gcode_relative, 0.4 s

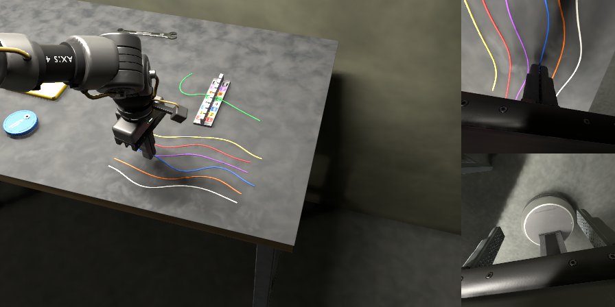R 457 1 991, 0 0 -100, 0 -100 0, 110. L 448 635 886, 3 2 -100, -83 -56 -3, 1. Camera 308 15 1602, 30 57 -77, 87 -49 -1

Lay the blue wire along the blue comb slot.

T1 G91 G1 X0.0 Y0.1 Z0.0
T2 G91 G1 X48.7 Y-34.0 Z67.4 A4.7 B-10.0 C1.1 S0.0
